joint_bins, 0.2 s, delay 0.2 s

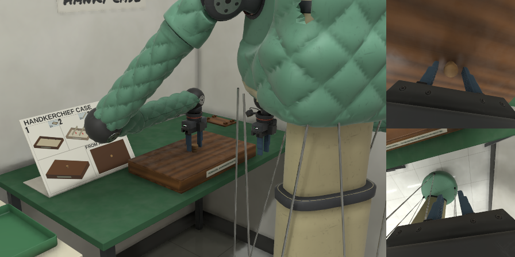R joints 6 33 -59 130 22 -103 38, 349 -62 112, 0 0 -100, 49 -87 0, 35. L joints 23 38 -57 111 40 -90 86, 563 148 81, 0 -1 -100, 49 -87 1, 56. Torso joints 944. Base. Camera -1038 704 726, 90 -31 -32, -33 -94 -1

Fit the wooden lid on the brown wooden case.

128 128 128 128 128 128 128 80 130 129 131 143 132 116 136 188 128 128 128 128
